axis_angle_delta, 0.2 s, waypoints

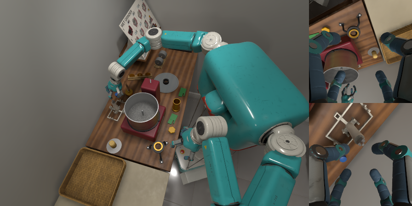R 607 -326 1038, 32 -3 -95, 76 -59 28, 48, tips 0 -31 123, 31 0 123, 0 31 123, -31 0 123. L 332 150 1219, 25 -11 -96, 18 98 -7, 79, tips 0 47 123, 46 0 123, 0 -46 123, -46 0 123. Base. Camera 465 323 1885, -9 -52 -85, -97 25 -5

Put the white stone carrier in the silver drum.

right position: 0.1 0.0 -1.4; gripper: 4.9; thumb: 0.0 0.0 0.0; index: 0.0 0.0 0.0; middle: 0.0 0.1 0.0; ring: 0.0 0.0 0.0
left position: 0.0 0.0 0.0; gripper: 7.9; thumb: 0.0 -0.1 0.0; index: 0.0 0.0 0.0; middle: 0.0 0.0 0.0; ring: 0.0 0.0 0.0
base: -0.2 0.0 0.1
